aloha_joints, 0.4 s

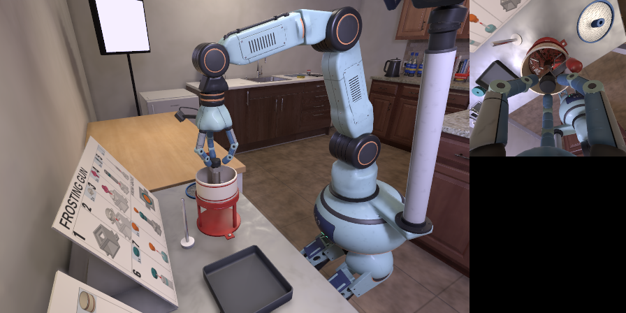R joints -10 5 90 -2 74 152, 437 72 215, 0 -1 -100, -78 -63 1, 36, tips 0 -26 146, 23 13 147, -22 13 146. Torso joints 190. Base. Camera 492 681 498, -16 -89 -42, -98 18 -2
[-0.177, 0.091, 1.577, -0.043, 1.293, 2.651, 0.25, 0.000, -0.026, 0.146, 0.023, 0.013, 0.147, -0.022, 0.013, 0.146, 0.190, 0.000, 0.000, 0.000]

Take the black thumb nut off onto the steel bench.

[-0.175, 0.093, 1.584, -0.039, 1.286, 2.937, 0.25, 0.000, -0.025, 0.146, 0.022, 0.013, 0.146, -0.022, 0.013, 0.146, 0.190, 0.000, 0.000, 0.000]
